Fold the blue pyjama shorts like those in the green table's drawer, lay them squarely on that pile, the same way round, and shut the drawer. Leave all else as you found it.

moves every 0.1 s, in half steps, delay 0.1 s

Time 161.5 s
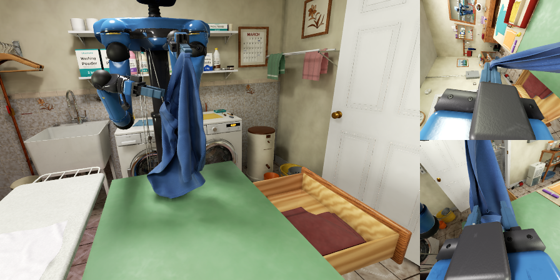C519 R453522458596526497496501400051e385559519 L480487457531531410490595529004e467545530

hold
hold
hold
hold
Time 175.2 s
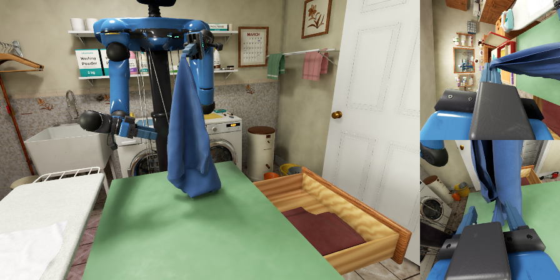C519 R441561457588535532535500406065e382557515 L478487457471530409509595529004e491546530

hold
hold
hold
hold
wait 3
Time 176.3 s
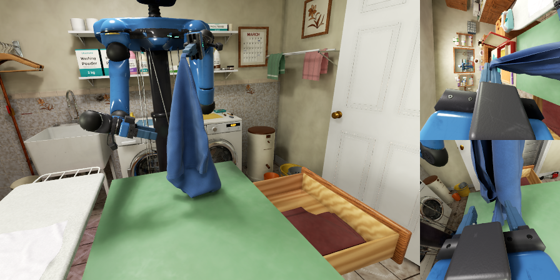C519 R441561457588535532535500406065e382557515 L478487457471530409509595529004e491546530

hold
hold
hold
hold
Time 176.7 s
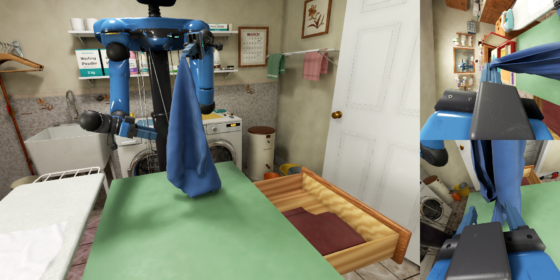C519 R441561457588535532535500406065e382557515 L478487457471530409509595529004e491546530

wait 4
R505500506500498502497
R513502511498496504491
R522502516496494504500
R526504520497492506485
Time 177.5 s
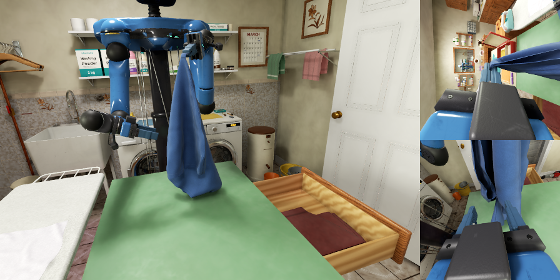C519 R443561458587537534537500407065e383557516 L478487457471530409509595529004e491546530

R528506521497490508500
R530506519497490506497
R530508515497492506500
R529508513499494506500
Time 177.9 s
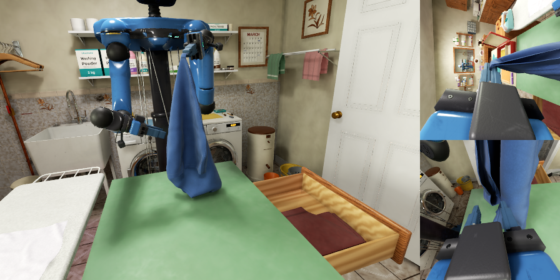C519 R449562462582542538542499409047e386557516 L478487457471530409509595529004e491546530

R529508513498496504500
R529510511498496502500
R531512511498496502500
R531512509498498502500
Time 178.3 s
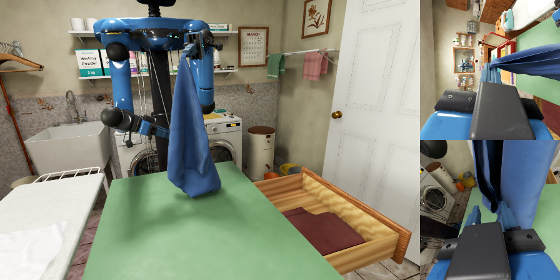C519 R457565465579545541546500411047e390557516 L478487457471530409509595529004e491546530

R525510506498498502500
R517506504
hold
R502500502
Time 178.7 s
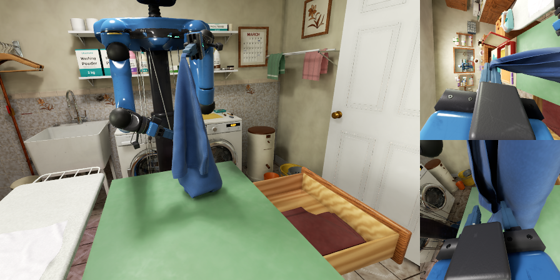C519 R461567466578546542548500412047e391556516 L478487457471530409509595529004e491546530

hold
hold
hold
hold
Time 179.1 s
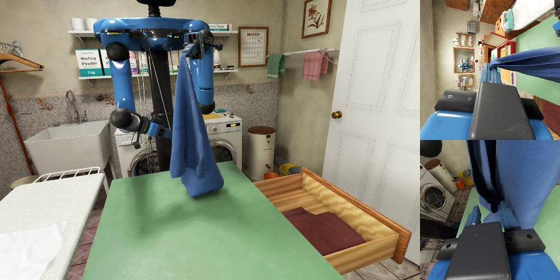C519 R462567466578546542548500412047e391556516 L478487457471530409509595529004e491546530

hold
hold
hold
hold
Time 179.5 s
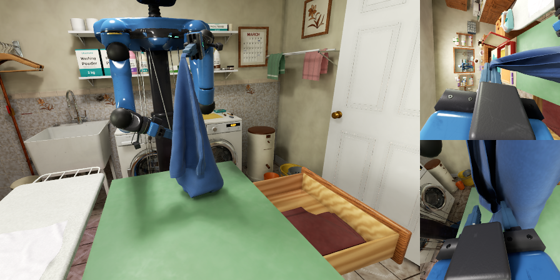C519 R462567466578546542548500412047e391556516 L478487457471530409509595529004e491546530

hold
hold
hold
hold
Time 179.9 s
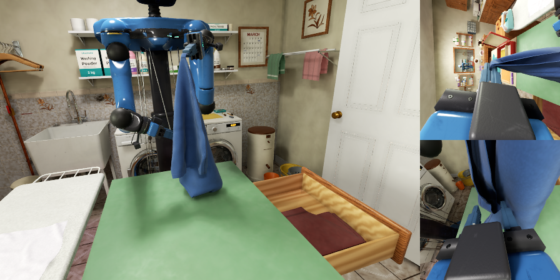C519 R462567466578546542548500412047e391556516 L478487457471530409509595529004e491546530

hold
hold
hold
hold
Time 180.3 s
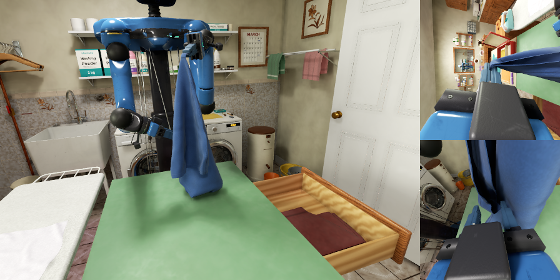C519 R462567466578546542548500412047e391556516 L478487457471530409509595529004e491546530

hold
hold
hold
hold
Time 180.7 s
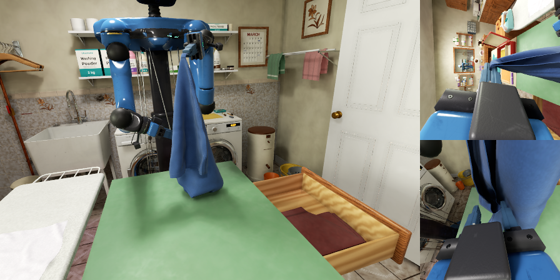C519 R462567466578546542548500412047e391556516 L478487457471530409509595529004e491546530

hold
hold
hold
hold
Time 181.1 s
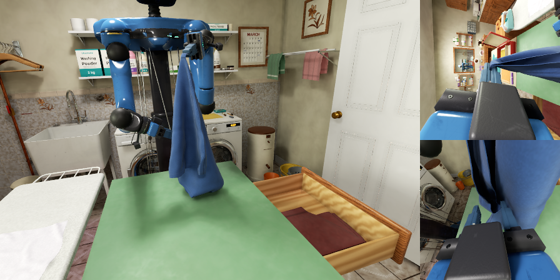C519 R462567466578546542548500412047e391556516 L478487457471530409509595529004e491546530

hold
hold
hold
hold
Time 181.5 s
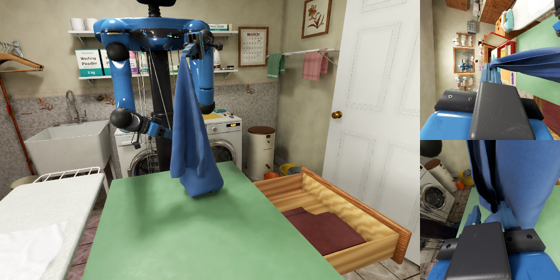C519 R462567466578546542548500412047e391556516 L478487457471530409509595529004e491546530

hold
hold
hold
hold
